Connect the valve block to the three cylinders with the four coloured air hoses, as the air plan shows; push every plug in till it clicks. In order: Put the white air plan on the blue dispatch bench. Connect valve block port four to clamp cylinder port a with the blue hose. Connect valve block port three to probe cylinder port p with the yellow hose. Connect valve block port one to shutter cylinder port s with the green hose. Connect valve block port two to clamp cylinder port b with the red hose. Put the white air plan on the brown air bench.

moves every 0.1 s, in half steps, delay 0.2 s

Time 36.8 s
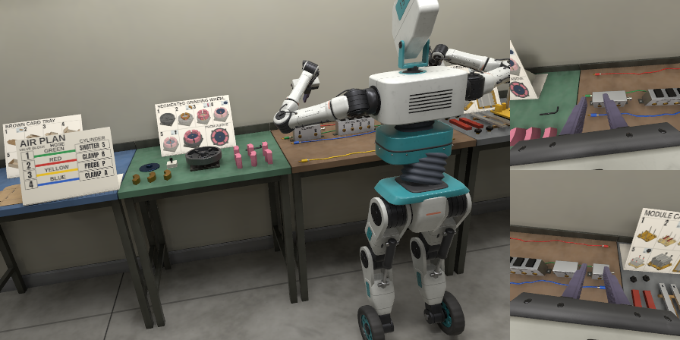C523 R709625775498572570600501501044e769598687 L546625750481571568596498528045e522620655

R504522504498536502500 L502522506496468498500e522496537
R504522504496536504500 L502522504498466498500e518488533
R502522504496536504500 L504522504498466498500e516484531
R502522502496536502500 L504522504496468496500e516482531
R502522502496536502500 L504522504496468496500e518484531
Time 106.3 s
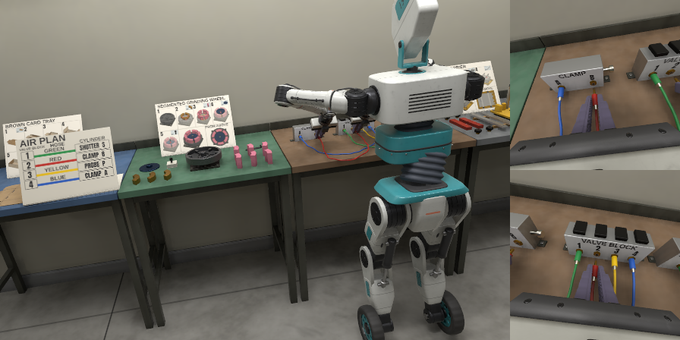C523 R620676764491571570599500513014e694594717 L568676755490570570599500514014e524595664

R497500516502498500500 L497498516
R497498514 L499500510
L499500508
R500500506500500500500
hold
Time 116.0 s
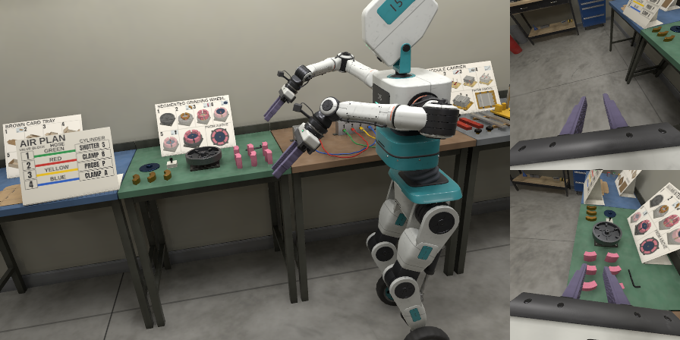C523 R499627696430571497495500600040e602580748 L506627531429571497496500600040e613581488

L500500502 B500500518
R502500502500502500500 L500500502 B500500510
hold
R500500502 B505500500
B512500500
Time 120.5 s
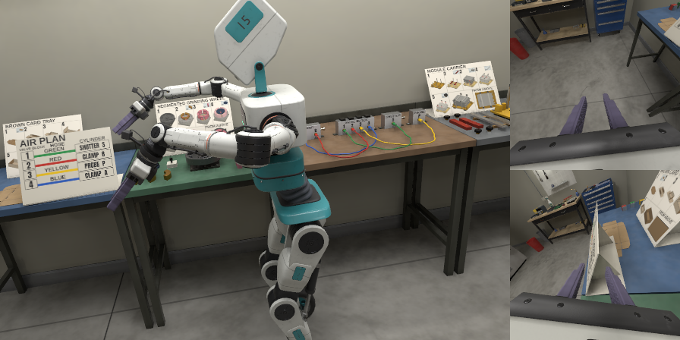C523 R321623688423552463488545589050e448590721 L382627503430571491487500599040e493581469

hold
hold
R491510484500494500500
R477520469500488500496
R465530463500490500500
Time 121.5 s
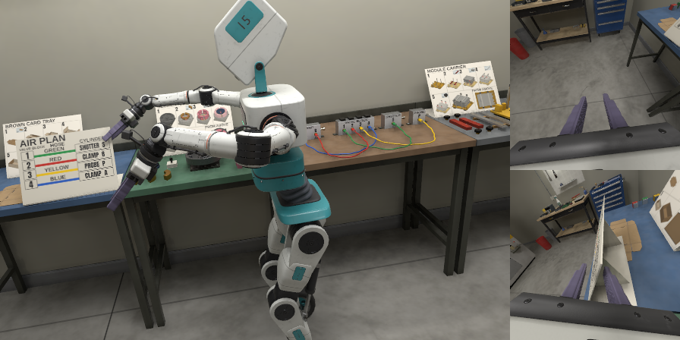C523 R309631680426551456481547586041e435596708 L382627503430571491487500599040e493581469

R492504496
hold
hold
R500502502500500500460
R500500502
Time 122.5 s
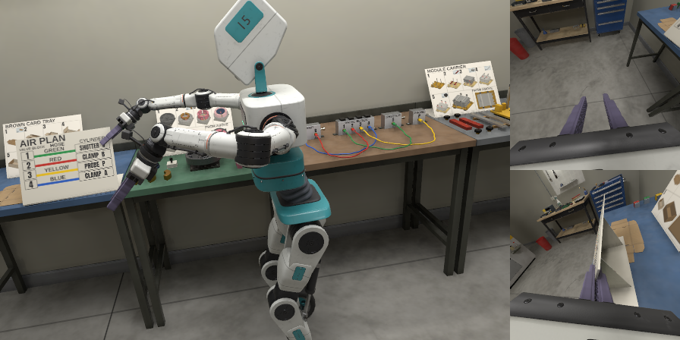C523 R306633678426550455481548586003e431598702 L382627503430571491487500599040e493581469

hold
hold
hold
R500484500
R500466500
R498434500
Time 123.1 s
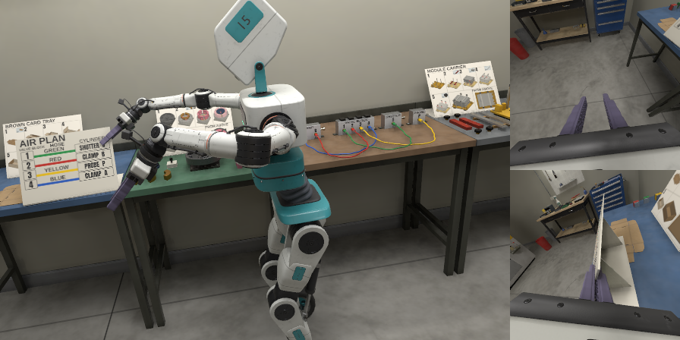C523 R306633678426551456481548586003e431598702 L382627503430571491487500599040e493581469

R500412498
R508404498498496506500
R520412495498492506500
R546438490498482508500e530474545
R574466489498474506500e548488568
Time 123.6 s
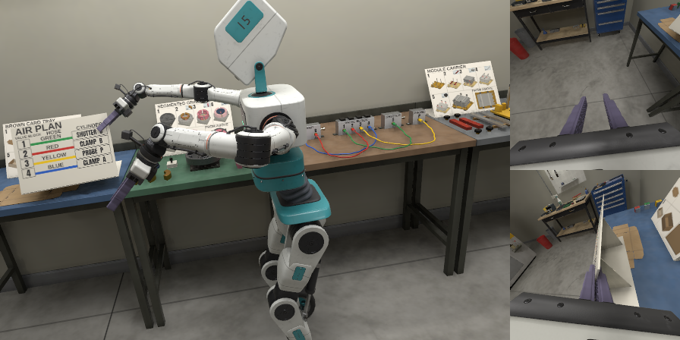C523 R308614678428552455480546586003e430590700 L382627503430571491487500599040e493581469

R594484489498468504500
R603490483500466506500
R605492482500464506500
R607492484500462504500
R607492484500462504500
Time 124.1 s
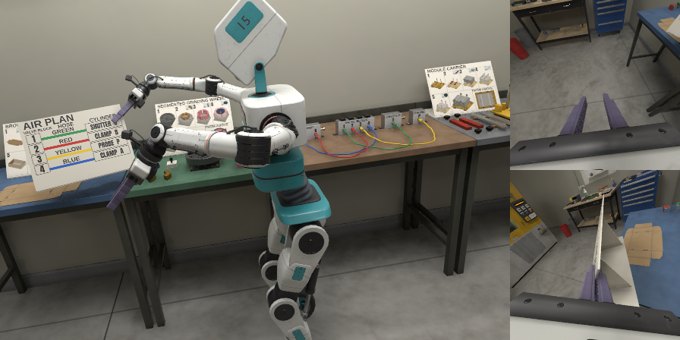C523 R333607673443551435453545576003e445588718 L382627503430571491487500599040e493581469

R607492484500464504500
R607492486500464504500
R609492486498464504500
R609494486498464504500
R609492486498464504500e539504523
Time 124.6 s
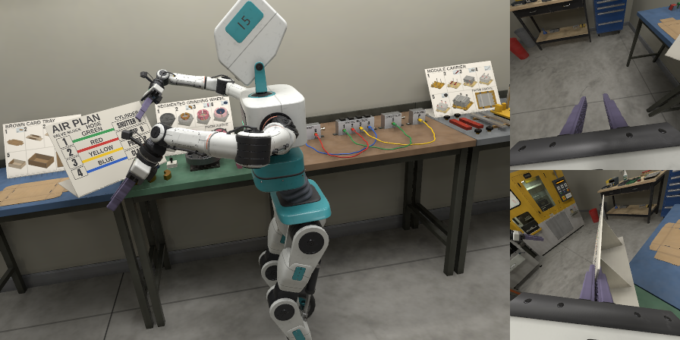C523 R359606670465552422431542558003e454590726 L382627503430571491487500599040e493581469

R606492488500464504500
R608492488500464504500
R608494488498464502500
R608494490498464502500
R604492492498464502500
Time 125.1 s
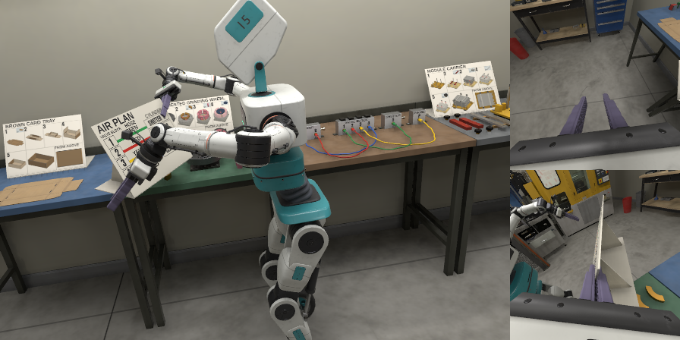C523 R389604666492553415414540533003e464592732 L382627503430571491487500599040e493580469

R594494491498468502500
R570494492496476502500
R544496497496484502500
R522498499
R506498500498498500500
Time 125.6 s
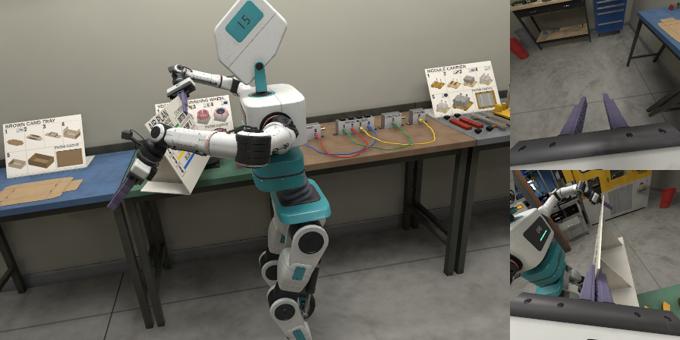C523 R413603664516554417408538508003e471594734 L382627503430571491487500599040e493581469

R500498500496500498500
hold
hold
hold
B497500500
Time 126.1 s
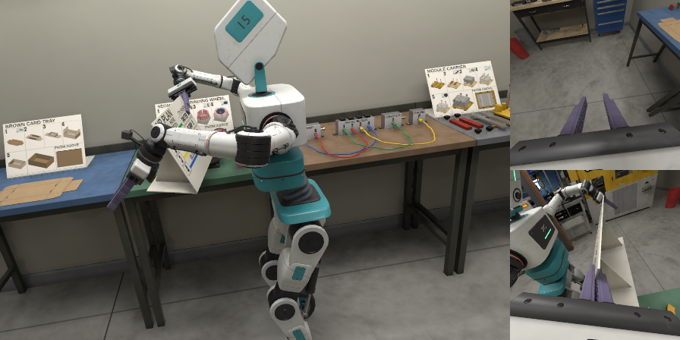C523 R414603664518553417408539506003e471594735 L382627503430571491487500599040e493581469

B491500500
B483500500
B476500500
B470500499
R502496500494500500500 B464500499
B458500500
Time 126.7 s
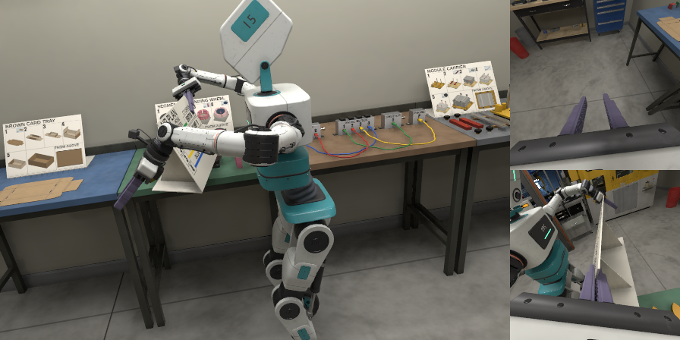C523 R421603665518553417408539506003e478594736 L388627504430571491487500599040e499580470

B452500500
B448500499
B443500499
B439500499
B436500499
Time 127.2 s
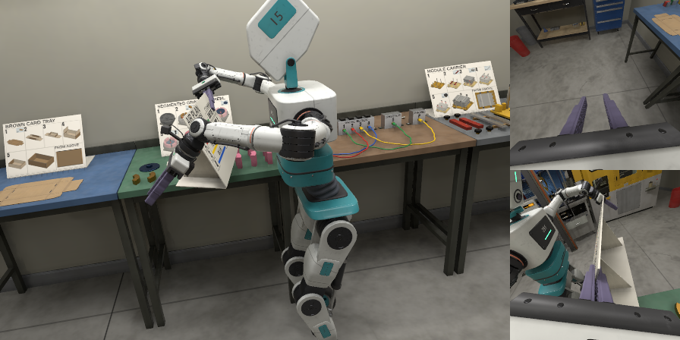C523 R445603668517553417408539505003e502594739 L412627507430571491487500599040e523580473

R502498498 B434500499
B432500500
B430500500
B429500499
B428500499
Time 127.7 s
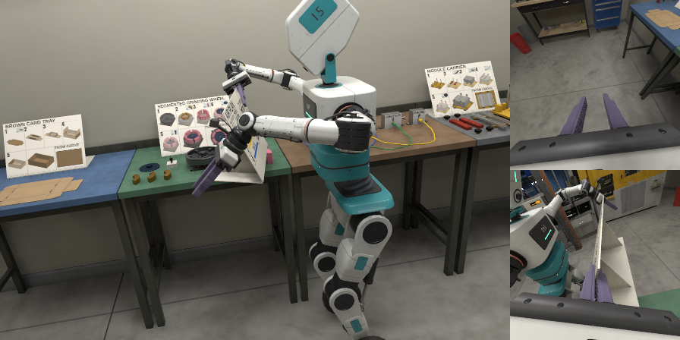C523 R484603673517552417408539506003e546594744 L451627512430571491487500599040e566581478

B429500499
B430500499
B432500499
B435500499
B438500499
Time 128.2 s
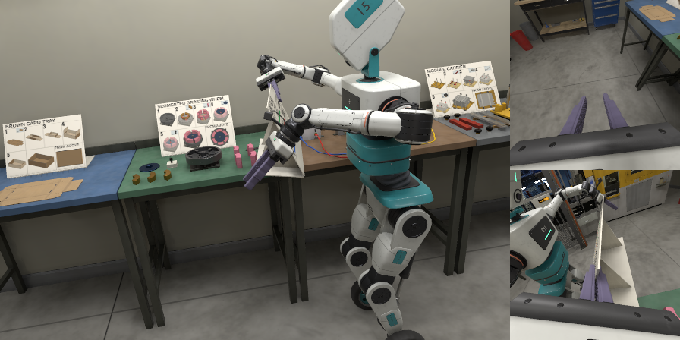C523 R520603678517552417408539506003e578594748 L486627517430571491488500599040e596581482

B442500500
B446500500
B451500499
B456500499
B461500500
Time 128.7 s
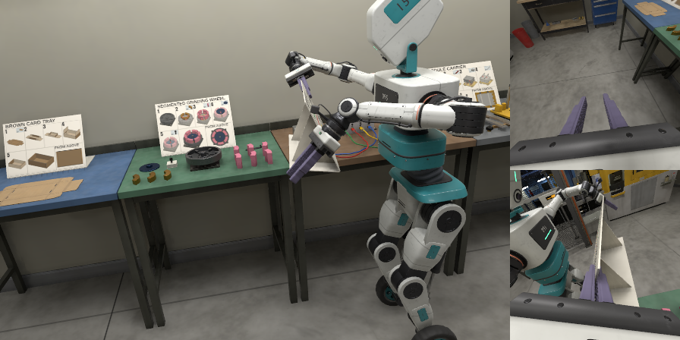C523 R554603682517553417408539506003e611594752 L519627521430571491488500599040e630581486

B467500500
B474500499
R498498500 B481500499
B487500500
B494500500
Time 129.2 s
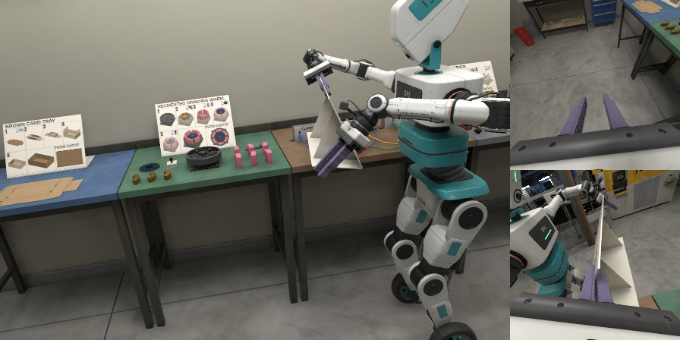C523 R574603685516553416408539506003e632594755 L539627524430571492488500599040e649581488

B499500498
B500500492
B500500485
B500500477
L500500502 B500500470
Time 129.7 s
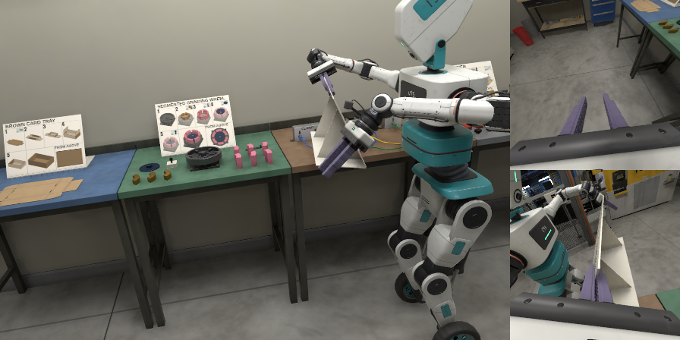C523 R578603686516553416408539507003e637594755 L541627526430571492489500599040e651581489

R500498502 L498500502 B499500463
B499500456
B500500450
L500500502 B500500444
B500500439
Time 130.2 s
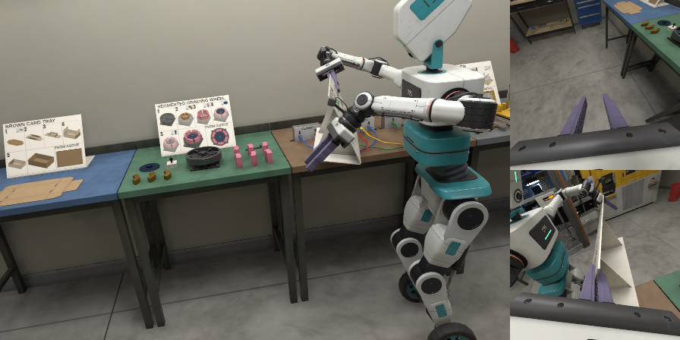C523 R587603698505553415410539519003e654594760 L530627544429571501502500600040e635580494

R502498500 B500500435
B500500431
B500500426
B500500423
L501498502 B500500421
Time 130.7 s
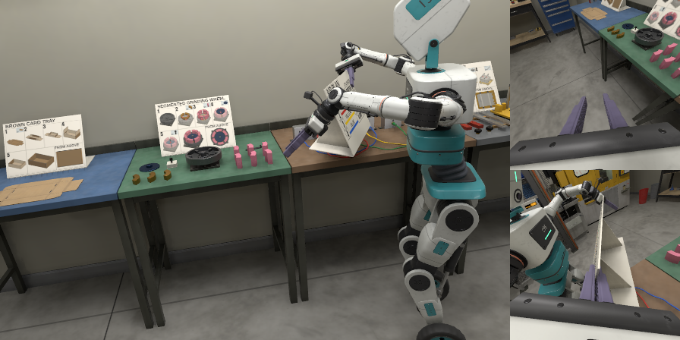C523 R607603718485553416417539540003e687594762 L516627582432571518525500597040e605580508

B500500419
B500500418
L500500500 B500500418
B500500418
B500500419
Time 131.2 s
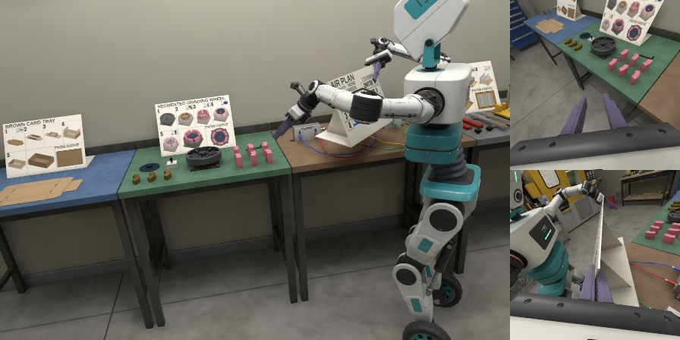C523 R643603737458553426435539565003e737594749 L511627638442571539556500583040e568580543

B500500420
B500500422
B500500425
B500500429
B500500433
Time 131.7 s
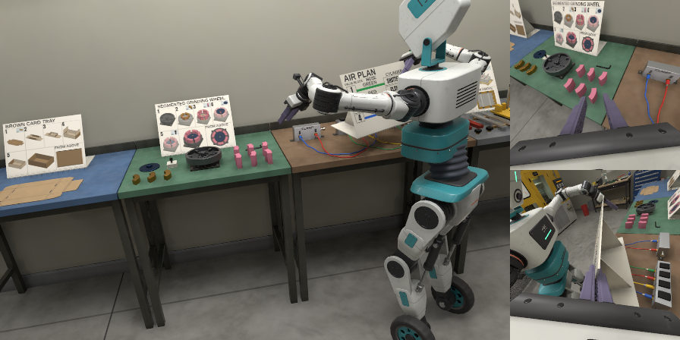C523 R676603742439553441455539581003e766594731 L522627684455571554577500564040e552580572

B500500438
B500500443
L499500497 B500500448
B500500454
B500500460
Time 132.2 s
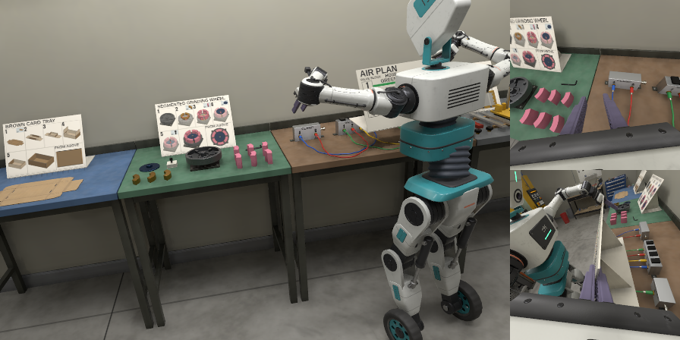C523 R706603739426553458477539589003e790594706 L542627721470571564590500543040e543580606

B500500467
B500500474
R498498500 L498500498 B500500482
R496498501 L496500497 B500500489
hold
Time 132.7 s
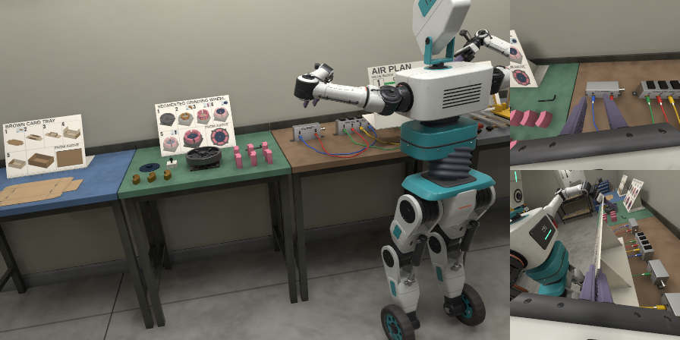C523 R722603734421552469490539592003e801594689 L558627740479571567596500530040e542580625

hold
hold
hold
R500500500
R499508506
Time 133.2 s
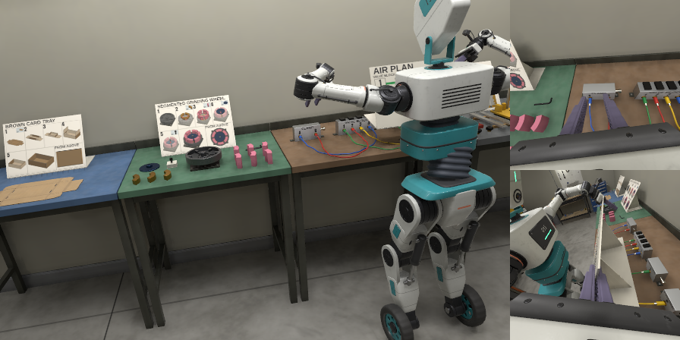C523 R724603733420553470492539592003e802594687 L560627742480571568596500528040e542581627

R499520514
R497538526499498504500
R497552538500496502500
R496560542500496502500
R495560540500496502500
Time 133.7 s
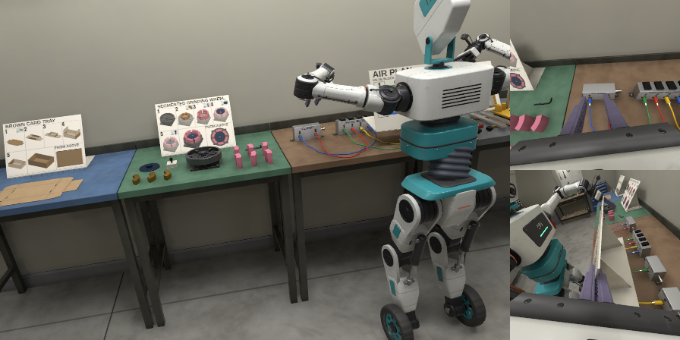C523 R723610737420552469490539592003e801595689 L560627741480571568596500528040e542581627

R497550528
R499540514
R499532504
R500526498
R500518498
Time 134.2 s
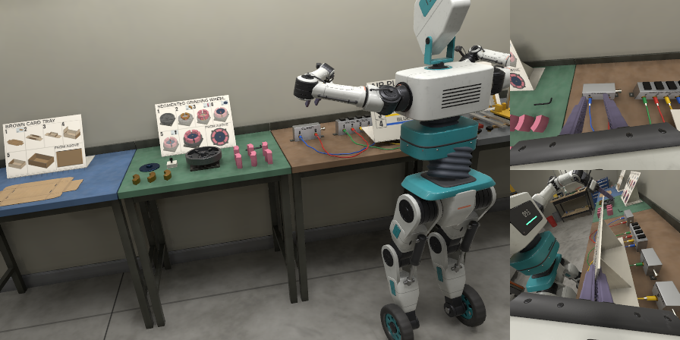C523 R723624745421553468488539591003e797597695 L560627742480571568596500528040e542581627

R500510500
R500504500
hold
hold
hold
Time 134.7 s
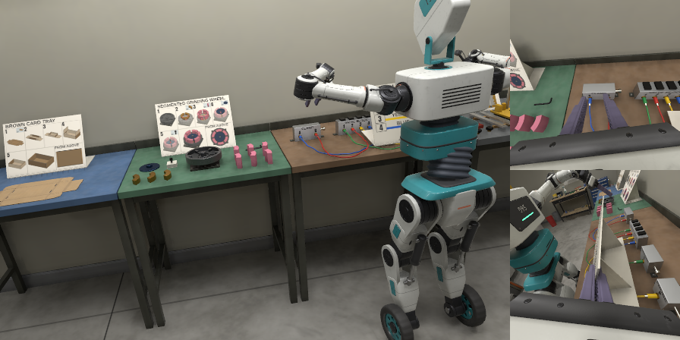C523 R723628745421553468489539591003e798598695 L560627742480571568596500528040e542581627

hold
R498496498
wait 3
R500498500500500500540
R500498500500500500540
R498498498500500502540
R500500498500500502540
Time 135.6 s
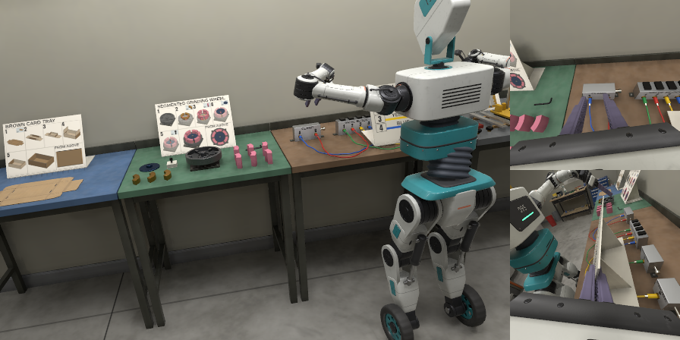C523 R723628745422553468489539591003e798598695 L560627742480571568596500528040e542581627

R500502500500500500528
hold
hold
hold
R504498501
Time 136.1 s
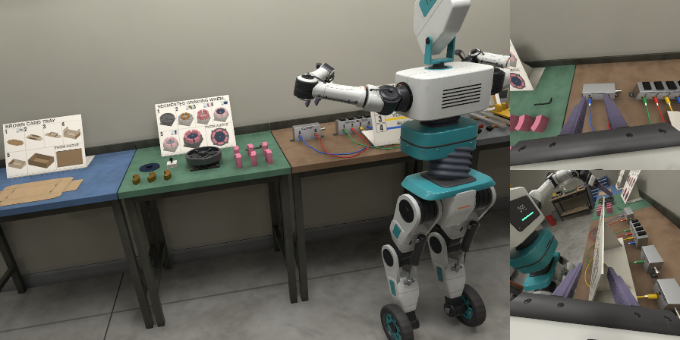C523 R723628745422553468489539592060e798598695 L560627742480571568596500528040e542581627

R511494504
R523484510
R534476514
R545470519
R553466522
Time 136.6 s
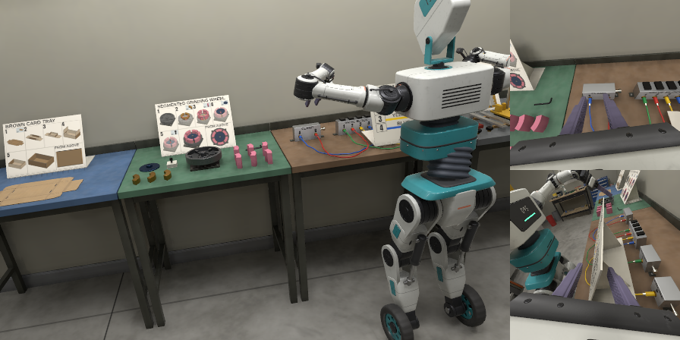C523 R726626746422553468489539592060e797597695 L560627741480571568596500528040e542581627

R550460515
R542454504
R533446486e503480494
R522440467
R513444462
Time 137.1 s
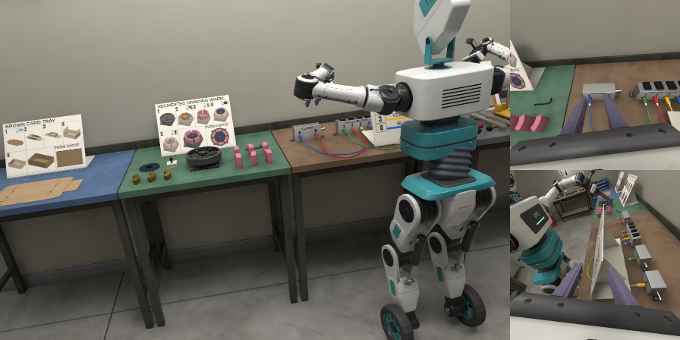C523 R739614749422553468489539592060e796595698 L560627742480571568596500528040e542581627

R507460471
R503478484
R501492494
hold
hold
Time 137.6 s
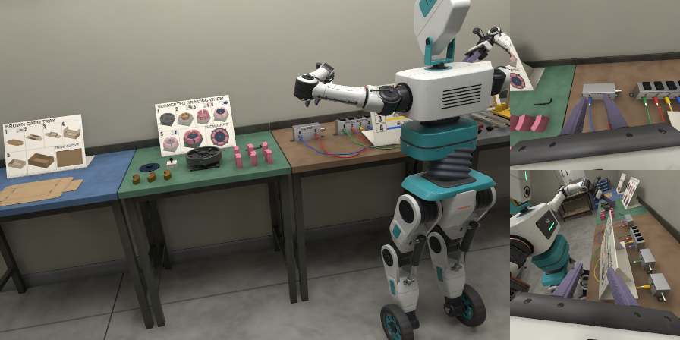C523 R742604742422553468489539592060e799592693 L560627742480571568596500528040e542581627

hold
hold
hold
R500502502
hold
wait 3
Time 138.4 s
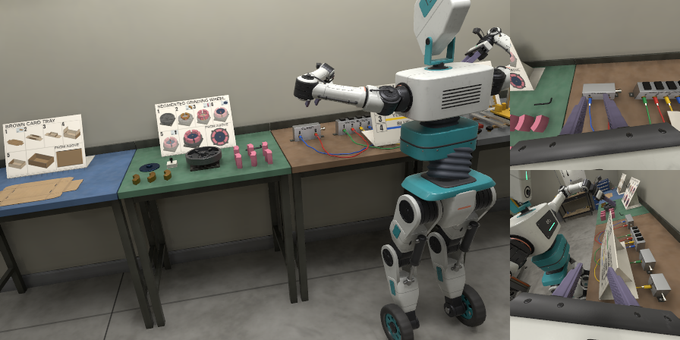C523 R742604742422553468489539591060e798592693 L560627742480571568596500528040e542581627

hold
hold
hold
hold
hold
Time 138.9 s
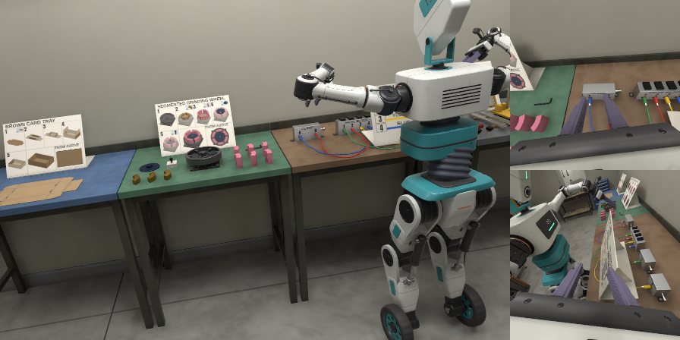C523 R742604742422553468489539592060e798592693 L560627742480571568596500528040e542581627

hold
